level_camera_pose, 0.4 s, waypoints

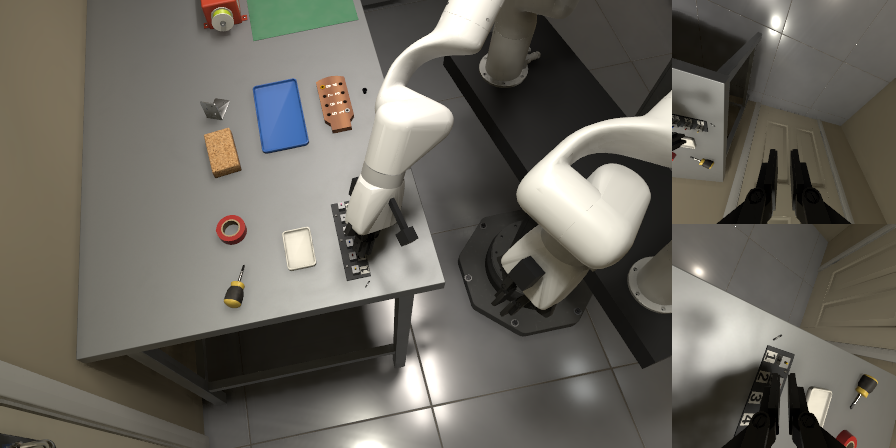R -26 965 448, -26 86 -44, -74 -47 -48, 8. L 207 858 289, -36 91 -22, 52 0 -85, 13. Camera 1042, -7 89 45, 100 8 0
R493741362474586456426453452008 L552714322464591478552500415013

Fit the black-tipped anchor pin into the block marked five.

R495743355472576441409460492009
